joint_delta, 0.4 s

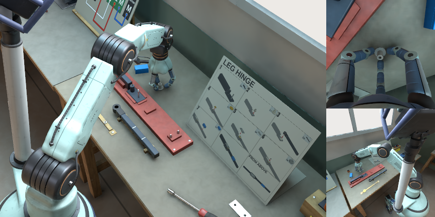R joints -40 43 70 -8 60 13, 453 396 860, -1 -1 -100, 86 51 -1, 33, tips 0 -25 146, 22 12 147, -22 12 147. Torso joints 208. Base. Camera 2 -694 1996, 27 62 -74, 92 -39 1

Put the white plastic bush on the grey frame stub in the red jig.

R500500500500500500487t500507500i493497500m507497500
